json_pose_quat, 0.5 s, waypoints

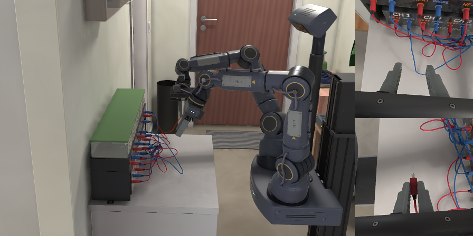R 474 -180 159, -3 58 -82, 100 3 -1, 11. L 487 147 217, 45 -1 -89, -1 -100 0, 40. Base. Camera 471 1699 858, 1 -93 -36, -100 -2 1
{"right": {"position": [0.474, -0.180, 0.159], "rotation": [0.221, -0.664, -0.684, -0.206], "gripper": 0.011}, "left": {"position": [0.487, 0.147, 0.217], "rotation": [0.003, 0.973, -0.004, 0.232], "gripper": 0.040}, "base": [0.000, 0.000, 0.000]}

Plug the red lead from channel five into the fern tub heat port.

{"right": {"position": [0.535, -0.135, 0.163], "rotation": [0.106, -0.895, -0.331, -0.280], "gripper": 0.000}, "left": {"position": [0.487, 0.148, 0.216], "rotation": [0.002, 0.973, -0.003, 0.232]}}
